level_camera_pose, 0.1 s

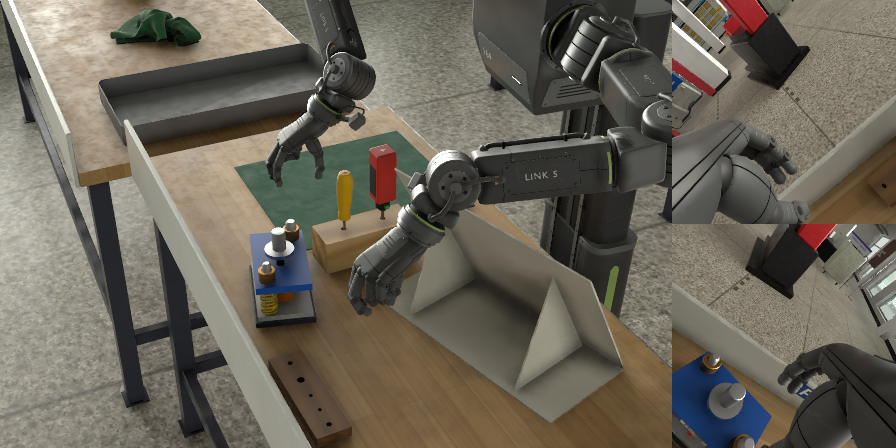R -73 857 1411, 0 100 0, -97 0 -26, 59, tips 12 3 105, 20 75 105, 6 75 105, -8 33 56, -18 33 50. L 50 797 985, 0 100 0, 92 0 40, 24, tips 13 -21 105, 20 -58 106, 5 -58 105, -9 -34 55, -19 -34 49. Base. Camera 1093, 0 56 83, 100 1 0
R482714603500600500403500474059t500500500i500500500m500500500r500500500l500500500 L513699496500600500592500540024t500500500i500500500m500500500r500500500l500500500 B500500500

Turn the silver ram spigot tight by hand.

R485714605500600500407500463059l500500499 Lt499500500
